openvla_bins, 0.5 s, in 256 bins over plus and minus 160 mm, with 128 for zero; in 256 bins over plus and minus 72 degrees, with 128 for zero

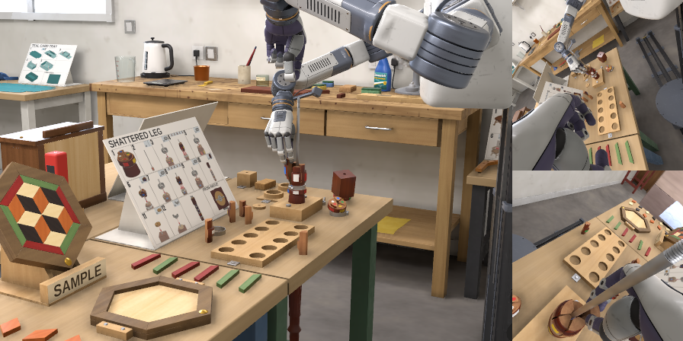R 93 -35 2046, 13 96 26, -26 28 -92, 8, tips 14 33 124, 24 53 125, 6 58 125, -10 42 58, -21 41 52. L 71 -166 1357, 0 97 23, -17 23 -96, 23, tips 16 -21 107, 17 -73 108, 6 -44 74, -10 -40 66, -21 -39 59. Base. Camera 587, 0 -97 -23

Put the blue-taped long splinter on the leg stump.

134 127 129 126 128 128 0 128 128 128 128 128 128 128 128 128 128 128 128 128 128 128 128 128 128 128 128 128 60 128 128 128 128 128 128 128 128 128 128 128 128 128 128 128 128 128 128
